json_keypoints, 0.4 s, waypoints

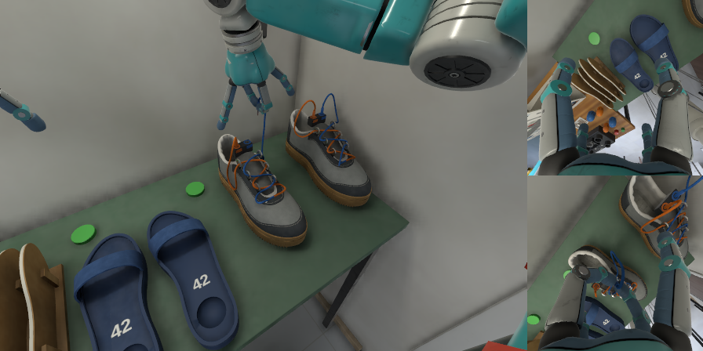R 513 -305 209, 5 -23 -97, -99 11 -7, 1, tips 0 -7 111, 76 0 122, 0 8 111, -83 0 119. L 480 88 312, 0 0 -100, 0 -100 0, 126, tips 0 73 123, 73 0 123, 0 -73 123, -73 0 123. Base. Head -36 44. Camera 142 -48 462, 58 -42 -70, -59 -81 0
{"right": {"points": [507.2, -277.7, 325.8, 523.2, -306.3, 209.9, 502.1, -304.0, 208.4], "thumb": [0.0, -7.0, 110.8], "index": [75.5, 0.0, 122.1], "middle": [0.0, 7.7, 111.2], "ring": [-83.4, 0.0, 118.6]}, "left": {"points": [479.8, 88.2, 432.2, 479.6, 15.1, 312.2, 479.6, 161.2, 312.2], "thumb": [0.0, 72.7, 123.1], "index": [72.8, 0.0, 123.1], "middle": [0.0, -72.8, 123.1], "ring": [-72.8, 0.0, 123.1]}, "base": [0.0, 0.0, 0.000], "head": [-0.629, 0.775]}

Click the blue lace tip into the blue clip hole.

{"right": {"points": [512.6, -246.0, 285.8, 520.6, -279.2, 170.3, 500.6, -278.2, 170.3], "thumb": [0.0, 5.5, 99.6], "index": [75.4, 0.0, 122.1], "middle": [0.0, -12.4, 93.2], "ring": [-85.3, 0.0, 118.0]}, "left": {"points": [479.7, 88.2, 432.1, 479.6, 15.1, 312.1, 479.5, 161.2, 312.1]}}
